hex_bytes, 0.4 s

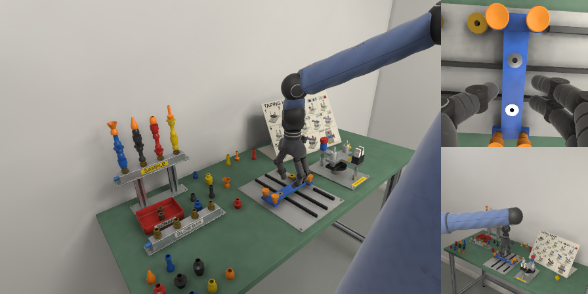R 231 571 846, 0 100 0, 59 0 -81, 41, tips 0 -33 177, 15 31 178, -15 31 178. Base. Camera 1495, -3 44 90, 100 7 0

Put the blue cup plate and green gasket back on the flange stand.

7B97FD81F800800800B9E800800800800800800800800800800800800
